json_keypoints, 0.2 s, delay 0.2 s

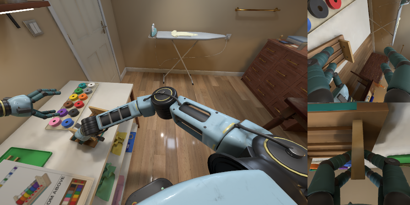R 512 216 838, 44 51 -74, -75 66 0, 5, tips 19 -10 129, 19 11 129, -19 11 130, -19 -10 130. L 627 265 998, 48 -66 -57, 34 -46 82, 95, tips 19 56 132, 19 -56 131, -19 -56 131, -19 55 131. Base. Camera 123 -32 1364, 62 -28 -73, -41 -91 0
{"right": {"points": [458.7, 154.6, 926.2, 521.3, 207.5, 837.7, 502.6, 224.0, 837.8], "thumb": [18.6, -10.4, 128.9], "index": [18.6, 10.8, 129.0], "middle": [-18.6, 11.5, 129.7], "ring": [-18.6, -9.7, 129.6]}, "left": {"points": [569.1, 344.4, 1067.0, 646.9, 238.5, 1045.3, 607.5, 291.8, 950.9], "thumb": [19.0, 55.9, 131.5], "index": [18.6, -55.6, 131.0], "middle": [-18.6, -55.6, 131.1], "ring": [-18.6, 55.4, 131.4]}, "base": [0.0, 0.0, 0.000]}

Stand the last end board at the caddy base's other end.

{"right": {"points": [459.5, 154.7, 924.0, 519.9, 208.3, 834.6, 504.8, 221.5, 834.6], "thumb": [18.6, 14.6, 113.9], "index": [18.6, -25.0, 103.2], "middle": [-18.6, -26.4, 101.8], "ring": [-18.6, 27.3, 101.5]}, "left": {"points": [571.3, 345.4, 1065.6, 649.0, 239.6, 1043.6, 609.5, 292.7, 949.5], "thumb": [18.9, 56.7, 131.4], "index": [18.6, -55.4, 131.4], "ring": [-18.6, 55.8, 131.3]}, "base": [-0.1, 0.0, 0.000]}
